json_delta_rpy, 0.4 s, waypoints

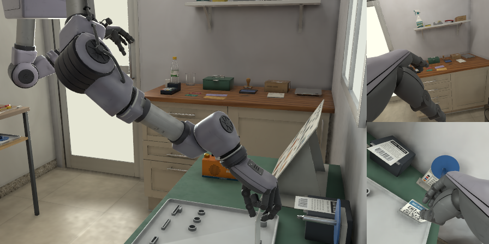R 273 -626 119, 0 0 -100, 58 -81 0, 14, tips 15 33 125, 22 62 125, 5 62 125, -11 40 66, -27 37 59. L 438 333 452, 62 -12 -77, -64 -66 -41, 96, tips 15 13 123, 26 -106 124, 5 -107 125, -16 -106 122, -40 -102 103. Base. Camera -324 -1162 550, 56 79 -26, 81 -58 -1

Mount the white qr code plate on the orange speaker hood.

{"right": {"position": {"x": 0.5, "y": 0.2, "z": -8.0}, "grip": 0.00, "thumb": {"thumb_x": 0.0, "thumb_y": 8.6, "thumb_z": 0.0}, "index": {"index_x": -0.2, "index_y": -7.0, "index_z": 0.0}, "middle": {"middle_x": 0.0, "middle_y": -7.0, "middle_z": 0.0}, "ring": {"ring_x": 0.0, "ring_y": 0.0, "ring_z": 0.1}, "little": {"little_x": -0.3, "little_y": 0.3, "little_z": -0.3}}, "left": {"position": {"x": 0.2, "y": 0.0, "z": 0.1}, "thumb": {"thumb_x": -0.7, "thumb_y": 0.0, "thumb_z": 0.2}, "index": {"index_x": 0.0, "index_y": 0.7, "index_z": -0.1}}, "base": {"forward": 0.1, "left": 0.0, "turn_left": 0.0}}
